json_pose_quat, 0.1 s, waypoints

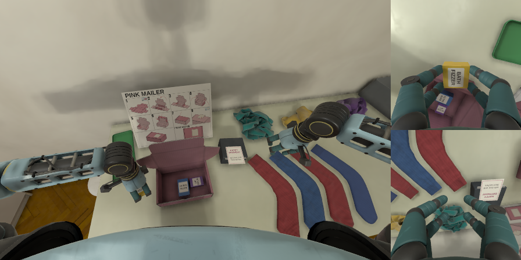R 380 -320 986, 17 0 -98, 1 100 0, 28, tips 19 -22 131, 19 22 131, -19 22 131, -19 -22 131. L 255 206 902, -11 2 -99, 84 53 -8, 42, tips 19 29 131, 19 -29 131, -19 -29 131, -19 29 131. Base. Head 0 54. Camera 125 0 1465, 58 0 -81, 0 -100 0
{"right": {"position": [0.380, -0.320, 0.986], "rotation": [0.087, 0.004, 0.996, 0.000], "gripper": 0.028, "thumb": [0.019, -0.022, 0.131], "index": [0.019, 0.022, 0.131], "middle": [-0.019, 0.022, 0.131], "ring": [-0.019, -0.022, 0.131]}, "left": {"position": [0.255, 0.206, 0.902], "rotation": [0.052, -0.485, -0.873, 0.019], "gripper": 0.042, "thumb": [0.019, 0.029, 0.131], "index": [0.019, -0.029, 0.131], "middle": [-0.019, -0.029, 0.131], "ring": [-0.019, 0.029, 0.131]}, "base": [0.000, 0.000, 0.000], "head": [-0.002, 0.950]}

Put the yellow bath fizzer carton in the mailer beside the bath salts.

{"right": {"position": [0.379, -0.319, 0.986], "rotation": [0.087, 0.004, 0.996, 0.001], "middle": [-0.019, 0.023, 0.130]}, "left": {"position": [0.273, 0.137, 0.900], "rotation": [0.004, -0.597, -0.802, 0.001], "gripper": 0.027, "thumb": [0.019, 0.021, 0.129], "index": [0.019, -0.014, 0.127], "middle": [-0.019, -0.014, 0.128], "ring": [-0.019, 0.014, 0.127]}, "base": [0.001, 0.000, 0.000]}
